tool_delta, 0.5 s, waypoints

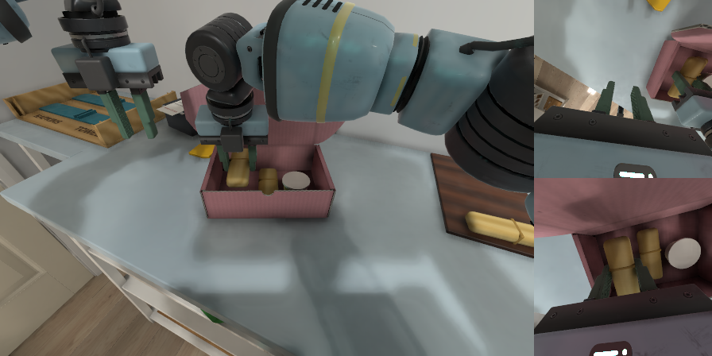R -54 259 356, -1 98 22, 100 0 1, 40. L -212 171 331, 0 100 0, 100 0 1, 30. Base. Head 0 40. Camera 333, 0 64 77, 100 0 0

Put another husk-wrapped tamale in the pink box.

R489500554500500500515 L500500500 B500500500
